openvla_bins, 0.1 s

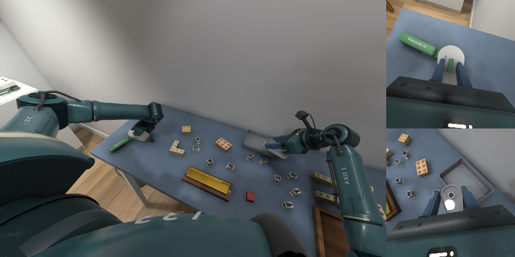R 325 57 588, -40 16 90, 80 -42 43, 51. L -274 13 716, -59 36 72, 42 -62 66, 28. Base. Camera 1399, 0 -72 -69

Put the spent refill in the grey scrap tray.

128 123 135 128 133 133 95 129 121 120 128 128 128 64 128 128 128
